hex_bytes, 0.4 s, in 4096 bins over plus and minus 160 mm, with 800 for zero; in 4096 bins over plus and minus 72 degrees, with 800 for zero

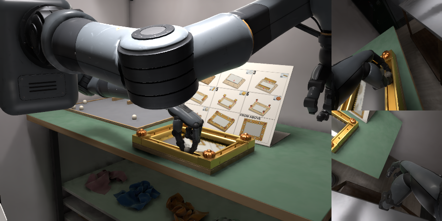R 289 164 591, -34 90 -26, 71 43 56, 28, tips 17 16 108, 27 77 109, 6 44 74, -13 40 66. L 67 345 904, 1 100 -1, -90 1 43, 4, tips 15 -33 123, 25 -61 124, 6 -45 64, -14 -43 57. Base. Camera 393, 0 25 97, 100 -1 0

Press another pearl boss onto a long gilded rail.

800800800800800800B448008008008008008008008008008008008008008017CF800800800EEE7BB92185081A6FD867800800800800800800800800800
